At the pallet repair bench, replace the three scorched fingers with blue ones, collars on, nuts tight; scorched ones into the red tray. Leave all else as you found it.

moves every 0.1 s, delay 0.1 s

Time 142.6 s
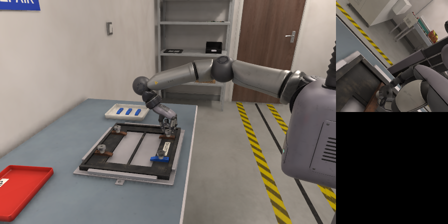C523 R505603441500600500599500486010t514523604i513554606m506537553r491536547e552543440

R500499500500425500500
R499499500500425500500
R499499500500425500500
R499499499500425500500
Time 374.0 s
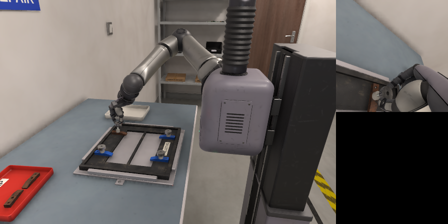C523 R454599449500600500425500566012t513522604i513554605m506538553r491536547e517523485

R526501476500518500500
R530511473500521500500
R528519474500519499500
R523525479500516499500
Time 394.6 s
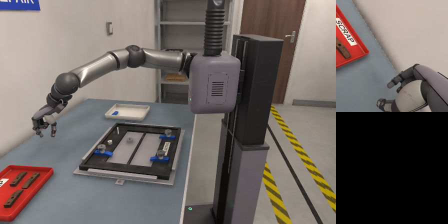C523 R400595418501600500400501502015t513520604i513558605m505537562r492534555e469539478

R525489555501562500500
R526491556501563500500
R526492556501564500500
R526493556501564500500
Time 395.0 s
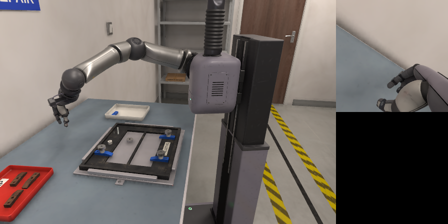C523 R407592436500600499423501563015t513520604i513558605m505537562r492534555e469532481

R526495556501564500500
R526497556501564499500e498500514
R526498555501563499500e500494514
R526499555501563499500e501490514
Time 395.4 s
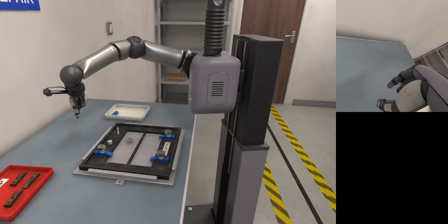C523 R415591454500600499481501598015t513520604i513558605m505537562r492534555e469531485

R526500555500563499500e502489522
R526503555500564499500
R526510556500564499500
R526519556500564499500
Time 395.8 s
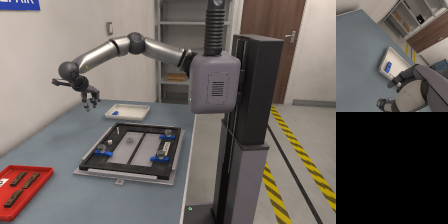C523 R423591471500600499548501588015t513520604i513558605m505537562r492534555e469528492

R526525556501563499500
R526527554501563500500
R525525553501561499500
R524521549500558500500
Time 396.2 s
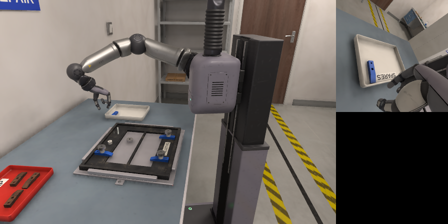C523 R430599489500600500593500537015t513520604i513558605m505537562r492534555e469530509

R520516540500547499500
R515511529500535500500
R510506516500521499500
hold
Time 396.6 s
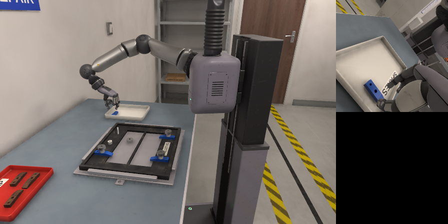C523 R436604502500600500599500487015t513520604i513558605m505537562r492534555e474532526

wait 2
R501499500
hold
R501502500
R501508499
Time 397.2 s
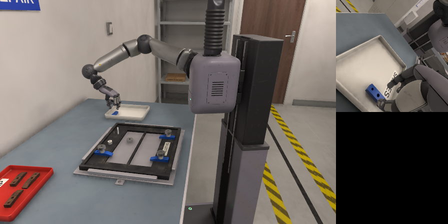C523 R437605503501600500598499481015t513520604i513558605m505537562r492534555e476532528

R501513499
R501516499
R501515499
R501512499
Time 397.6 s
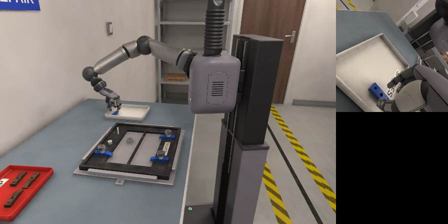C523 R437608504501600500598499481015t513520604i513558605m505537562r492534555e475534528

R501508499
R501504499
hold
hold
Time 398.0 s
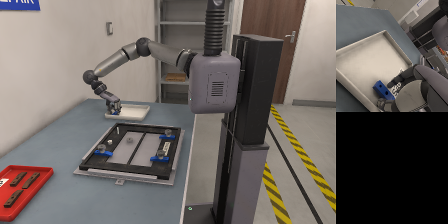C523 R437612503501600500598499481015t513520604i513558605m505537562r492534555e474536528

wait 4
R500499498
hold
hold
R501499499
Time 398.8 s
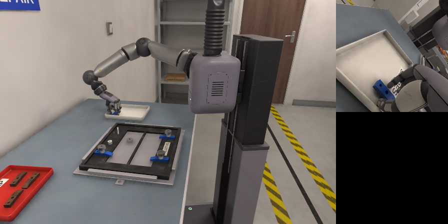C523 R437612503501600500598499481015t513520604i513558605m505537562r492534555e474536527

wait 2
Rt500505500i500496500
hold
Rt500505500i500495500
Rt500504500i500495500
Rt500504500i500495500
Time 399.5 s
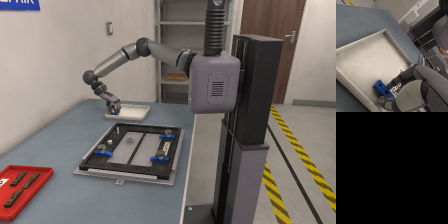C523 R437612503501600500598499481008t513525604i513555605m505537562r492534555e474536527

Rt499504500i500495500
Rt500503499i500497499
Rt500507497i501493497m500500498r500500498
Rt501508497i501492497m500500497
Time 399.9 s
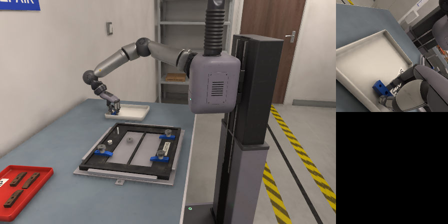C523 R437612503501600500598499481005t513526605i513552606m505537562r492534555e474536528

R501497499t501509497i501491497r500500498
R501493499t501509498m500500497r500500498
R501489499r500500498
R501484499m500500497r500500498
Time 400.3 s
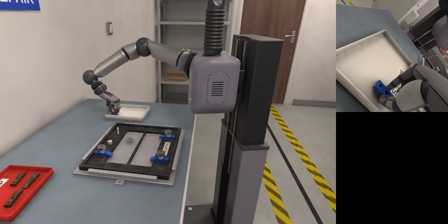C523 R437611503501600500598499481004t513527604i513551605m505537559r492534553e474536528

R501481500
R502477496500497500500m500500498r500500498
R504473490500492500500m500500498r500500498
R507469477500482500500
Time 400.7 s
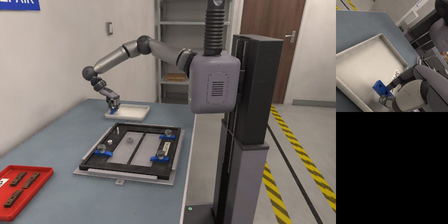C523 R437606503500600500598499482004t513527604i513551605m505537556r492534551e475533528

R511465463501470500500m500500498r500501498
R515468451501459500500
R518475443500452500500
R519484439500449500500
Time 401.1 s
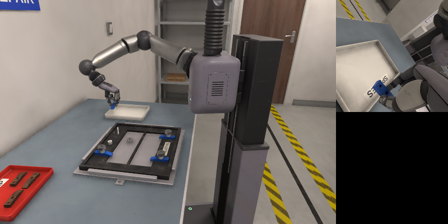C523 R439596494500600500600500509004t513527604i513551605m505537554r492535548e475527523

R519492438500448500500m500501499r500501499
R519497438500448500500
R519501437500448500500
R520505438500448500500
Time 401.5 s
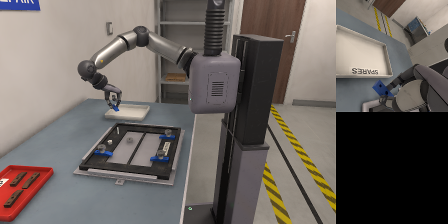C523 R445592475500600500579500561005t513527604i513551605m505538553r491536547e473522509

R519508440499450500500
R517509448499456500500
R513509459499466500500
R509507472500477500500
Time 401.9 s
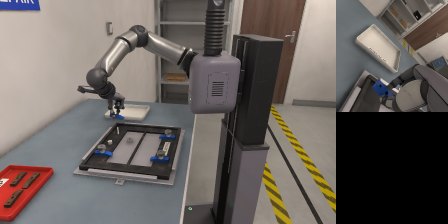C523 R451594456500600500536500593005t513527604i513551605m505538553r491536547e472521494

hold
hold
hold
hold
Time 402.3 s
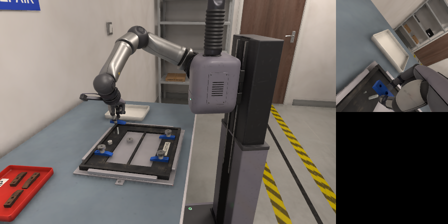C523 R453596449500600500516500599005t513527604i513551605m505538553r491536547e472521488

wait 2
R501502500
R501505500501500500500
R501508500
R501509500502500499500
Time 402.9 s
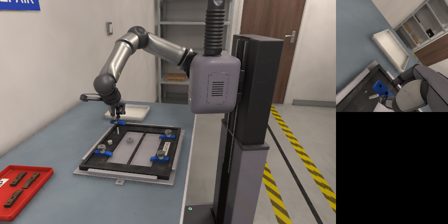C523 R453597449500600500516500599005t513527604i513551605m505538553r491536547e472522488

R501509500
R501508500
R501507500
R501505500
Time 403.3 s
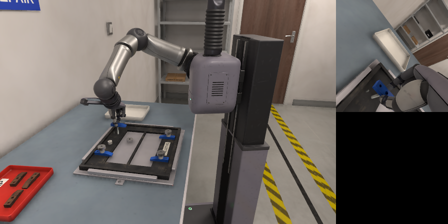C523 R453600449501600502516498599005t513527604i513551605m505538553r491536547e472523487

R501504500
R501503500
hold
hold
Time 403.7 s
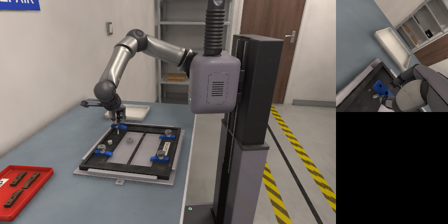C523 R453602449501600502516498599005t513527604i513551605m505538553r491536547e471524486

hold
hold
R500501499
R500503499
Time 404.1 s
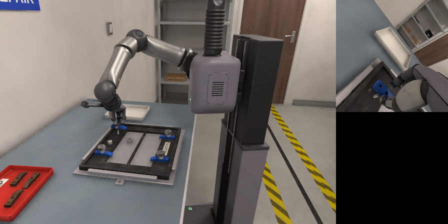C523 R453602449501600502516498599005t513527604i513551605m505538553r491536547e471524486

R500505499
R501506500
R501507500
R501507500
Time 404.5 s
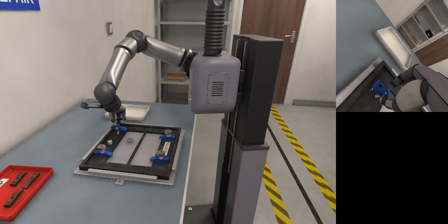C523 R453603449501600502516498599005t513527604i513551605m505538553r491536547e471525486

R501507500
R501507499
R501507499
R501507499
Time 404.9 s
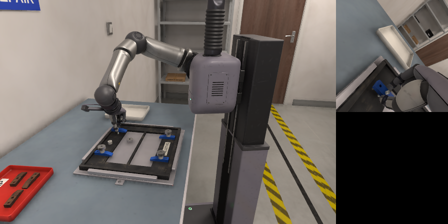C523 R453606449501600502516498599005t513527604i513551605m505538553r491536547e470526485

R501507500
R501507500
R501506500
hold
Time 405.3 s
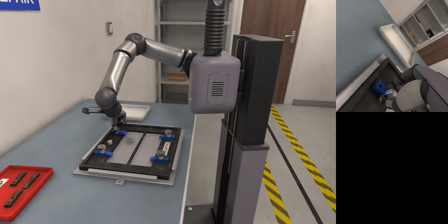C523 R453608449501600502516498599005t513527604i513551605m505538553r491536547e470528485

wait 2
Rt501507498i501494498
R500499500t500502500i500498500
R500498500t500499500i500501500
Rt500498500i500502500
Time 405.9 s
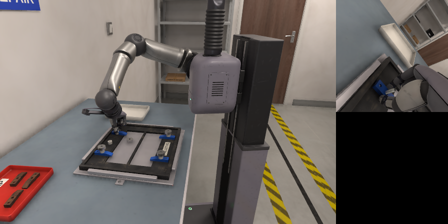C523 R453609449501600502516498599006t513526605i513552605m505538553r491536547e470528485

R501496500t500497500i500503500
R501493500t500496500i500504500
R501488500t500495500i500504500m500498503r500499504
R501483499i500503500m500498506r500498505
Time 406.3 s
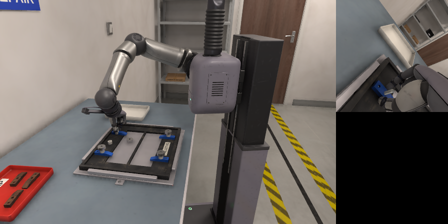C523 R453608449501600502516498599011t513523605i513556605m505538553r491536547e470528485

R501477499i500502500m500499506r500498506
R500474496500498501500m500500505r500499504
R497481481499488501500m500500502r500500503
R493493464499477501500m500500502r500500502
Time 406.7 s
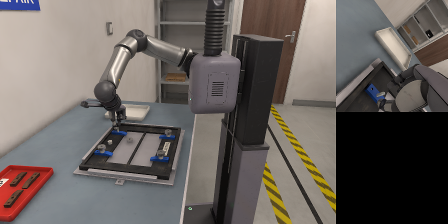C523 R453601449501600502515498599015t513520605i513558605m506536560r492534554e471524486

R490503449499468500500m500500502
R489507445499465500500
R492506459499473500500
R496503476
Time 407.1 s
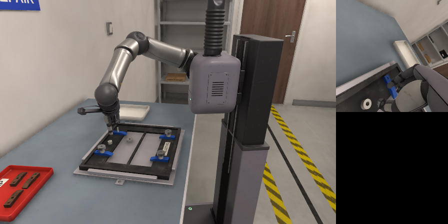C523 R450601434500600501483499599015t513520605i513558605m506536562r492534555e473526477

Rm500500501
hold
hold
hold
hold
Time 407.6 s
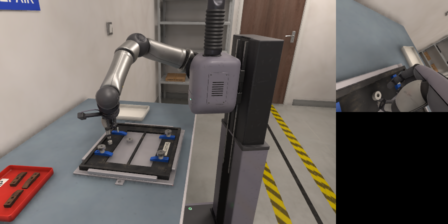C523 R450602430500600500474500597015t513520605i513558605m506536562r492534555e474527472

hold
R500499501
hold
R501500501
R501500501
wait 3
R500505500
R500510500
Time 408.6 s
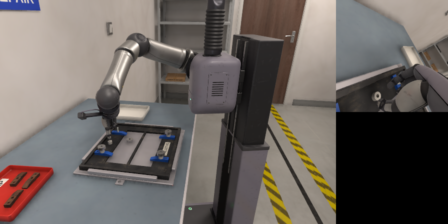C523 R449602431500600500474500597015t513520605i513558605m506536562r492534555e474527473

R500515500
R501517499
R501514499
R501511500
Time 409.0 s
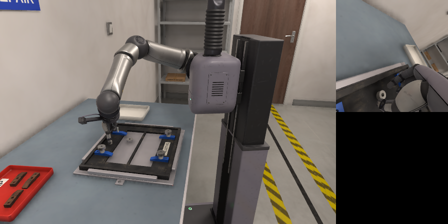C523 R449607430500600500474500597015t513520605i513558605m506536562r492534555e473529472

hold
R500503500
hold
hold
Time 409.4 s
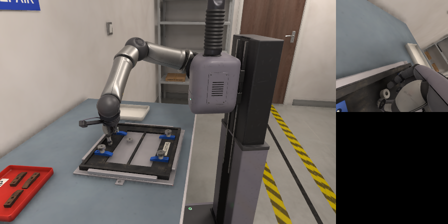C523 R449609431500600500474500597015t513520605i513558605m506536562r492534555e473531471

hold
Rt500505500i500496500
Ri500495500
Rt500505500i500495500
Rt500504500i500495500
Rt500504500i500495500
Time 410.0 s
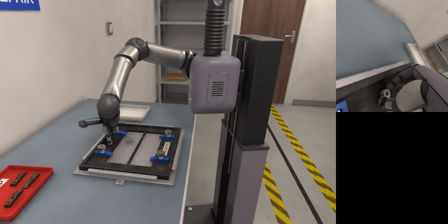C523 R449609430500600500474500597008t513524605i513554605m506536562r492534555e473531471

Rt500505500i501494500
Rt500502499i500497499
Rt500507497i501493497m500500498r500500498
Rt501508497i501493497m500500497
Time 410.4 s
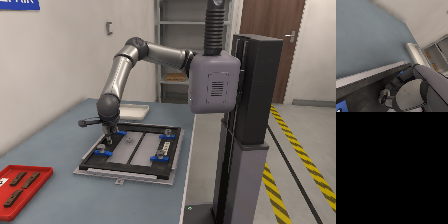C523 R449609430500600500474500597005t513526605i513551606m506536562r492534555e473531471

R501497500t501509498i501492498r500500497
R501494500t501505499i501496499m500500497
R501489500t500502500i500498500m500500497r500500498
R501486500t499497502i499502502m500500503r500500503
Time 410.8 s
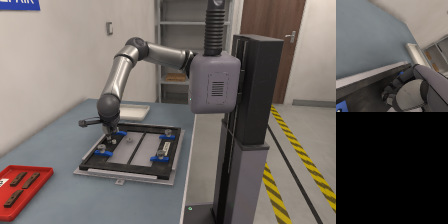C523 R449608430500600500474500597000t513533603i514544604m506536559r492534552e473531472

R501488500t499500502i499500502
R501492500t499501501i500498501
Rt500505500i501496499
Rt500503499i501495499
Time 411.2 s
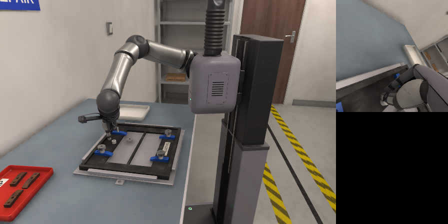C523 R449605431500600500474500597000t513532605i514545606m506536562r492534555e473529472

Rt501507497i502492497m500500499r500500499
R503498501t501507497i501492497m500500498r500500498
R509493502t501501499i500499499m500500499r500500499
R513490504t500491500i498510500m500500501r500500501
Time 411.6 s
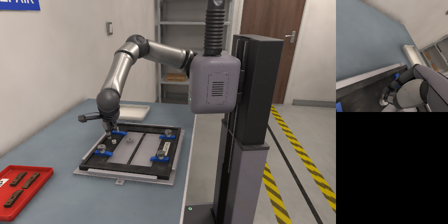C523 R450604431500600500474500597000t513534604i514542605m506536561r492534554e473528472

R512491503t500486500i498515500
Ri499514500
hold
hold
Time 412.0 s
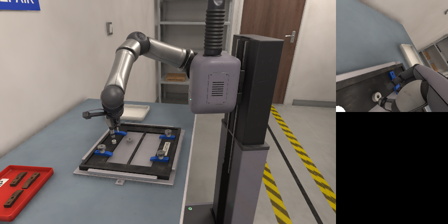C523 R453602432500600500474500597012t513522604i513556605m506536562r492534555e474526474

hold
R501505500
R501510500
R501515500
R501517499
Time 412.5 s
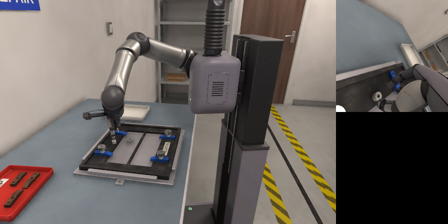C523 R453603432500600500474500597015t513520604i513558605m506536562r492534555e474526474

R501515499
R501511500
R501506500
hold
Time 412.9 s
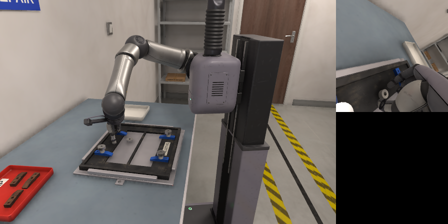C523 R453608431500600500474500597015t513520604i513558605m506536562r492534555e473529473

hold
hold
hold
Rt500504500i500496500
hold
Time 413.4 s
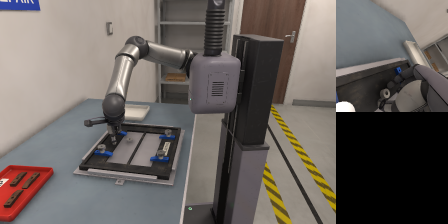C523 R453609432500600500474500597015t513520604i513558605m506536562r492534555e473530472

hold
Rt500503500i500496500
Ri500496500
Rt500503500i500496500
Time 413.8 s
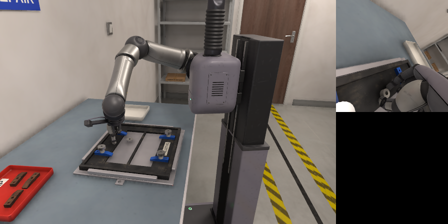C523 R453609432500600500474500597008t513524604i513553605m506536562r492534555e473530472

Rt500503500i500496500
Rt500501500
Rt500502499i500496499
Rt500507498i501493497m500500498r500500498
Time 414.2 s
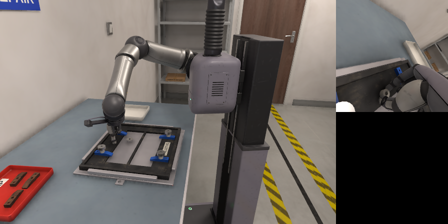C523 R453609432500600500474500597006t513525604i513551606m506536562r492534555e473530472

R500498500m500500497
R500496500t500509498i501493498r500500497
R500492500m500500497
R501488500t501508498r500500498
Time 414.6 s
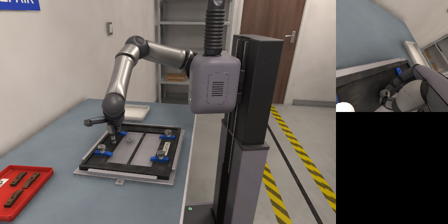C523 R453608432500600500474500597004t513527604i513550605m506536559r492534553e473529473

R501482500t501507498m500500497r500500498
R501477500
R501473509500492500500m500500497r500500498
R500472526500478500500
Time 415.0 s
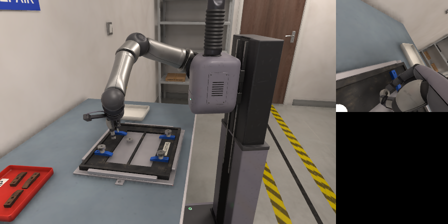C523 R453603432500600500474500596004t513527604i513550605m506537556r492534550e473527474

R501477542500465500500i501492497m500500498r500501498
R501486552500457500500
R503495546500462500500
R503499530500475500500m500501499r500501499
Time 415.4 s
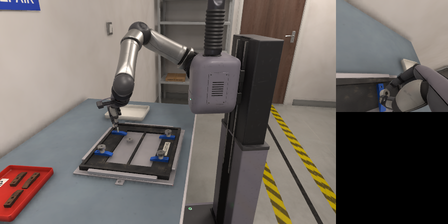C523 R452596444500600500442500581004t513527604i513550605m506537554r492535548e474517487

hold
hold
hold
hold
